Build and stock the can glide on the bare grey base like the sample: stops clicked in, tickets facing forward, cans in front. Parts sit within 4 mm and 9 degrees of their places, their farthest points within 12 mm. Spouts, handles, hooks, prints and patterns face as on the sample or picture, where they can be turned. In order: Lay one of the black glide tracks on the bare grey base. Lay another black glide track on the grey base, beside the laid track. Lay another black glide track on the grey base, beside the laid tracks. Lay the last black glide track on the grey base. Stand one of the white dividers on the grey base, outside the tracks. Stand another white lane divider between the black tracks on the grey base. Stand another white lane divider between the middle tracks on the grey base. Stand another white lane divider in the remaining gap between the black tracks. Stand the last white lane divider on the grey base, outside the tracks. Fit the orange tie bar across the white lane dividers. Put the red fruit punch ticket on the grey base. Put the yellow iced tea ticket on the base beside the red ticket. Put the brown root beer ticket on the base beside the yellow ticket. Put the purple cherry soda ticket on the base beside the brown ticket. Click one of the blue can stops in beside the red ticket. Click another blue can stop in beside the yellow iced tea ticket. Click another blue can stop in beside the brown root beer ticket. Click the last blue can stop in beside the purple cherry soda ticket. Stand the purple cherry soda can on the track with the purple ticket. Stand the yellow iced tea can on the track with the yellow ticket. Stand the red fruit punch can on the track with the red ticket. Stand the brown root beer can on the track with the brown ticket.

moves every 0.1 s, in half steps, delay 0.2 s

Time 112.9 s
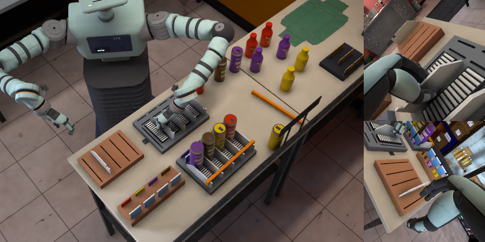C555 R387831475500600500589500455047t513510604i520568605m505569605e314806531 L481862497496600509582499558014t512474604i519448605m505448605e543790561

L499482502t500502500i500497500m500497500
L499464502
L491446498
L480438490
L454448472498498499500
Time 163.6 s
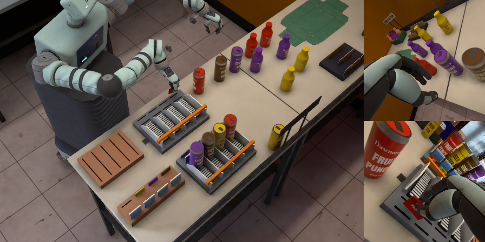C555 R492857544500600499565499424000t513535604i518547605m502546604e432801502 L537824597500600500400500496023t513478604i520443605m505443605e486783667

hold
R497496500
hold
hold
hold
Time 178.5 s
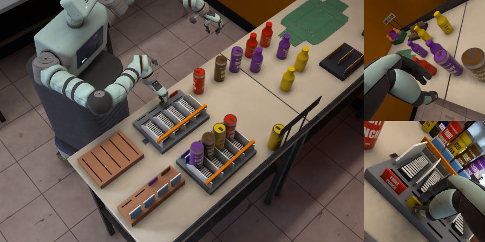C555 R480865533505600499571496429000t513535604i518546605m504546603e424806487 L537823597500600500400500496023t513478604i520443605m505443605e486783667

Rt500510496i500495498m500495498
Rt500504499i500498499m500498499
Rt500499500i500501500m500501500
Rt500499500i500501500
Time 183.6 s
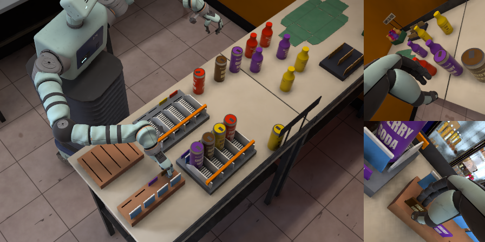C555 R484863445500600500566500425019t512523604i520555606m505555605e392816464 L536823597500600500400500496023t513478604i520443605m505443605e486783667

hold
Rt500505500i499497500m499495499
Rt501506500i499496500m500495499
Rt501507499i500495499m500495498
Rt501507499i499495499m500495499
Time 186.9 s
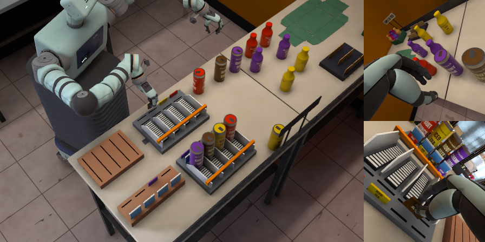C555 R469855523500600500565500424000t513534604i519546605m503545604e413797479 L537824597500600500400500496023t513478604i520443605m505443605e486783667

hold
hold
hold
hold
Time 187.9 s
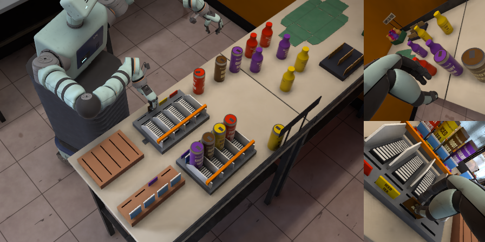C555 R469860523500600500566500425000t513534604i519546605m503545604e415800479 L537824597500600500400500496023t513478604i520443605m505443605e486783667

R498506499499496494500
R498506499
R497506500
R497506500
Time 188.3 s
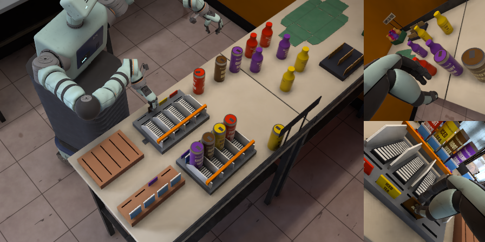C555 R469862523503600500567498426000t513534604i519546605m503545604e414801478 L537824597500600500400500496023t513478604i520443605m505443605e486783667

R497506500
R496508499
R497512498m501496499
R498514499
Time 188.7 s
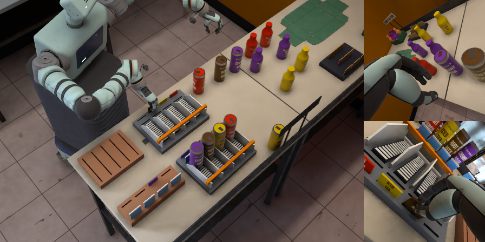C555 R469863523504600499567497426000t513534604i519546605m503545603e414802478 L536823597500600500400500496023t513478604i520443605m505443605e486783667

R498518499i499495498
R497520498t500510496m501496498
R500498497500500500500
R500498497m500497499
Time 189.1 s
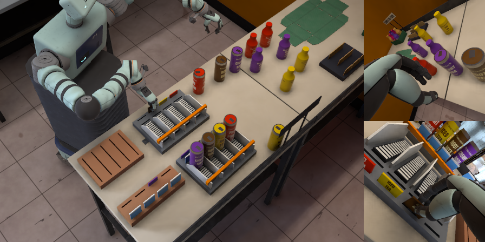C555 R468863523504600499567497426000t513534604i519545604m503545603e414803478 L536823597500600500400500496023t513478604i520443605m505443605e487783667

hold
hold
hold
hold
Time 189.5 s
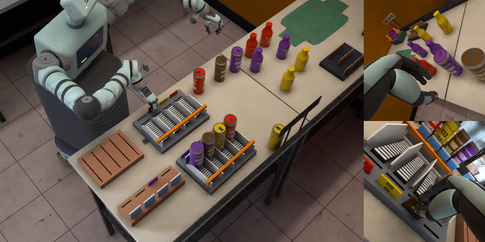C555 R469863523504600499567497426000t513534604i519546604m503545603e414802478 L537824597500600500400500496023t513478604i520443605m505443605e487783667

R497496500
R497490500
R498486499
R498484499
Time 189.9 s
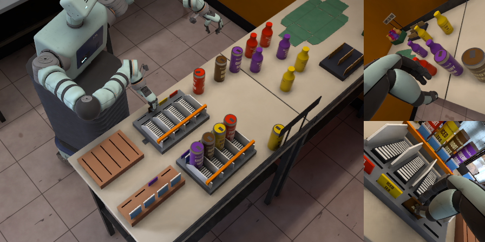C555 R469862523504600499567497426000t513534604i519546605m503545604e414802478 L537824597500600500400500496023t513478604i520443605m505443605e487783667

R497488500
hold
hold
hold
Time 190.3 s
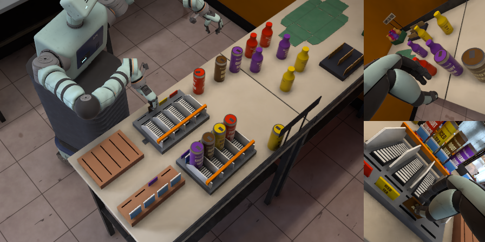C555 R469860523504600499567497426000t513534604i519546605m503545604e414800478 L537823597500600500400500496023t513478604i520443605m505443605e486783667

R497500500502498501500
R496504502502496504500
R496506499502498504500
R496506499
R497506500
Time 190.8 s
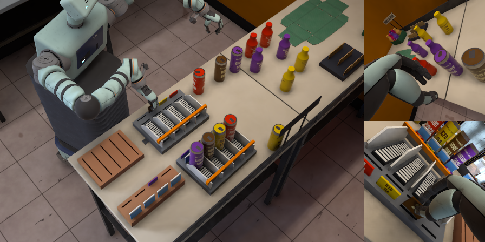C555 R469861523502600500569498427000t513534604i519546605m503545604e414801478 L537824597500600500400500496023t513478604i520443605m505443605e486783667

R497506500
R497506500
R497506500
R498506499
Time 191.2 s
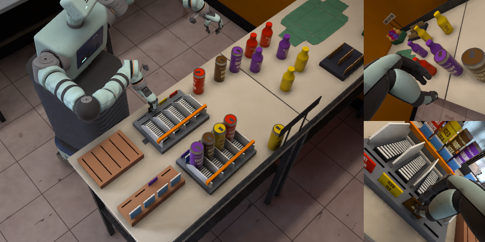C555 R469863523502600501569499427000t513534604i519546605m503545604e414802478 L537823597500600500400500496023t513478604i520443605m505443605e486783667

R498506499
R497506500
R496506499
R496504499
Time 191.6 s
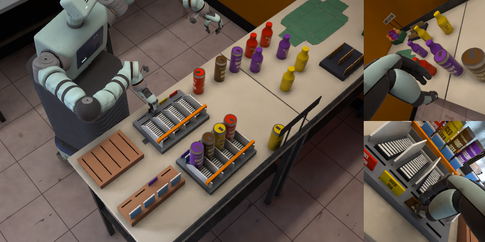C555 R469864523501600501569499427000t513534604i519546605m503545604e414804478 L537824597500600500400500496023t513478604i520443605m505443605e486783667

hold
hold
R498502499t500508498i499496499m500497499
Rt500503499i500499499m500499499
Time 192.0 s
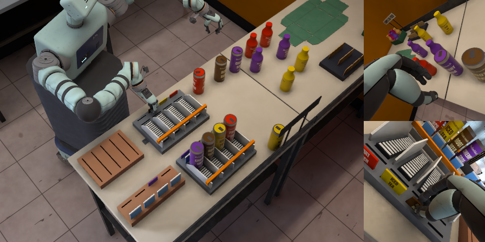C555 R469866523502600500569499427000t513534604i519546605m503545604e414804478 L537823597500600500400500496023t513478604i520443605m505443605e486783667

Rt500499500i500501500m500501500
Rt500499500i500502500m500502500
Rt500498500i500502500m500502500
Rt500498500i500503500m500503500
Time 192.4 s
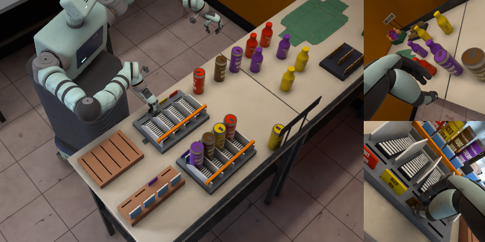C555 R469866523502600500569499427000t513533604i519546605m503546604e414804478 L536823597500600500400500496023t513478604i520443605m505443605e486783667

R496498499t500496499i500503500m500503500
Rt500496500m500503501
Rt500496500i501503500m501503501
Rm502503501
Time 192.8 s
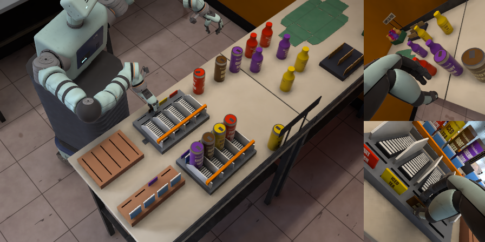C555 R469866523501600501569499427006t513530604i519549605m503549604e414805478 L537824597500600500400500496023t513478604i520443605m505443605e486783667

Ri501502501m502502501
hold
Rt500499500
hold
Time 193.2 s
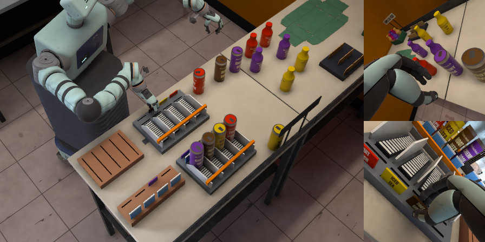C555 R469866523502600501569499427013t513527604i520552605m505552605e414805478 L537823597500600500400500496023t513478604i520443605m505443605e486783667

hold
R497482500t500497501i500502500m500502500
R497464498
R498440486t500498500m500502500
R499424472
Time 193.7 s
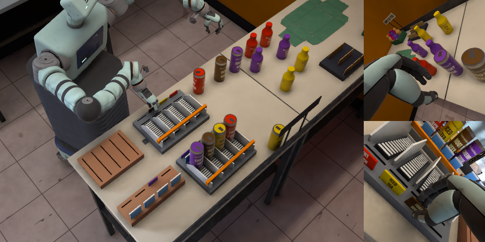C555 R469864523501600501569499427016t513525604i520554606m505554605e414804478 L537824597500600500400500496023t513478604i520443605m505443605e486783667

R498434443
R498450418
R500468402500502500500e438514460
R501484397e442526463
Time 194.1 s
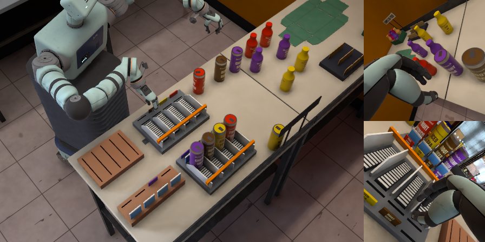C555 R469850514502600501569500427019t513524604i520555606m505555605e407796474 L537824597500600500400500496023t513478604i520443605m505443605e486783667

R501494397499502502500
R502498398
R501498400
R500500399498502499500
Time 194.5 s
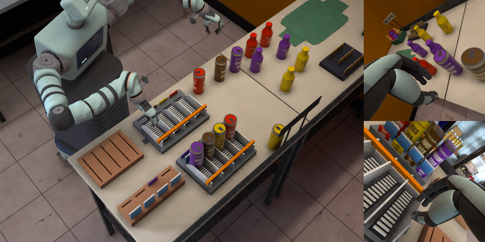C555 R469848494501600501568500426019t513524604i520555606m505555605e393800465 L536824597500600500400500496023t513478604i520443605m505443605e487784667

R500500399
R501502397
R502502398500502500500
R500502399
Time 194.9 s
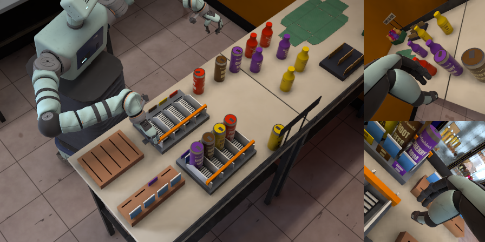C555 R470848471500600501567500426019t513524604i520555606m505555605e383803461 L536823597500600500400500496023t513478604i520443605m505443605e486784667

R500504402
R500510404497502500500
R502522418
R502532438
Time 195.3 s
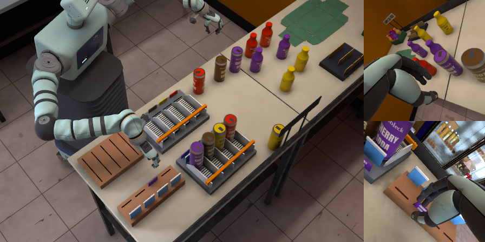C555 R471849445500600501566501425019t513524604i520555606m505555605e380806460 L536823597500600500400500496023t513478604i520443605m505443605e486784667

R500538467
R500540490
R499534502
R498526503
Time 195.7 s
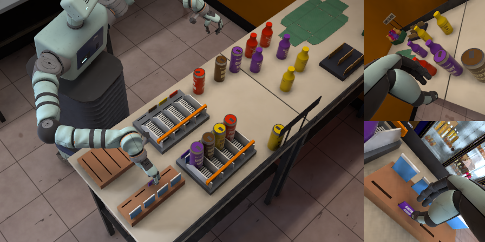C555 R471857434500600500566501425019t513524604i520555606m505555605e381811460 L537823597500600500400500496023t513478604i520443605m505443605e486784667

R498514503
hold
hold
hold
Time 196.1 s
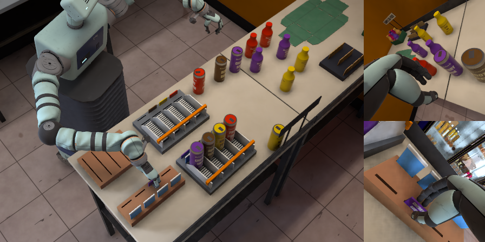C555 R471863434500600500566500425019t513524604i520555606m505555605e381814460 L536823597500600500400500496023t513478604i520443605m505443605e486784667

R499496502
hold
R500496503
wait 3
Rt500505500i499497500m498495499
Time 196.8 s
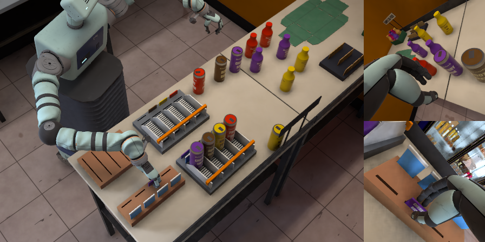C555 R472863434500600500566500425019t513524604i520555606m505555605e381814460 L536823597500600500400500496023t513478604i520443605m505443605e486784667

hold
Rt500505500i499496500
Rt501506499i499496499m500495499
Rt501507499i499495499m500495499
Rt501507499i499495499m500495499
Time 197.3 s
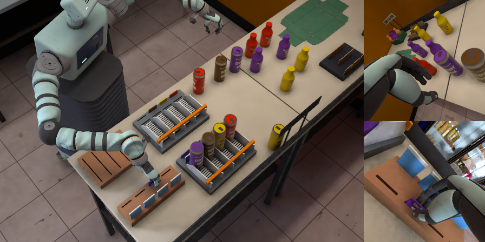C555 R471863434500600500566500425010t513528604i519551606m503550604e381814460 L536823597500600500400500496023t513478604i520443605m505443605e486784667

Rt501506499i500495499m500495499
Rt500506499i500495498m501495498
Rt500507499i500494498m501495498
Ri499494498m501494497
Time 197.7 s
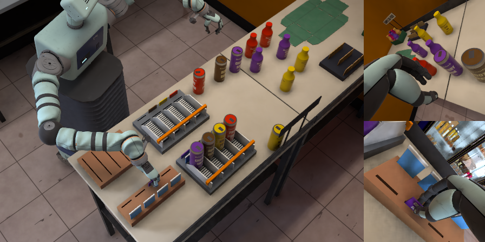C555 R471863434500600500566500425001t514533604i518547605m503546604e381814460 L536823597500600500400500496023t513478604i520443605m505443605e486784667

Rt499510497m500494497
Rt500513495m500493496
R499494502t499514494i499494497
R499480502
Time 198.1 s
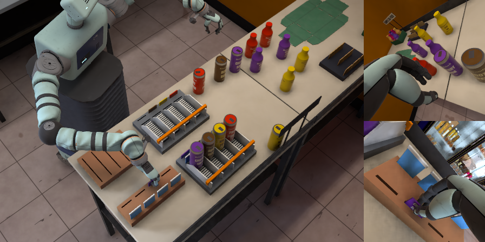C555 R471863434500600500566500425000t513533605i518545604m504545604e381814460 L536823597500600500400500496023t513478604i520443605m505443605e486784667

R496464505
R492448527i500495498e496472502
R490440553i501495499
R483452578
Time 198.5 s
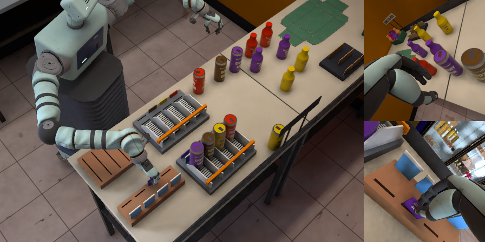C555 R471859434500600500566500425000t513533604i517546604m504544603e381812460 L537823597500600500400500496023t513478604i520443605m505443605e486784667

R481468597i500494498
R482476602
R480482605
R478482607
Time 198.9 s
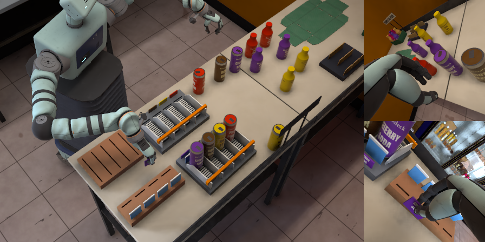C555 R468848453500600499566499425000t513534604i518546605m504544603e378806460 L536823597500600500400500496023t513478604i520443605m505443605e486783667

R478482607
R480484608501500498500
R480488608
R481494607
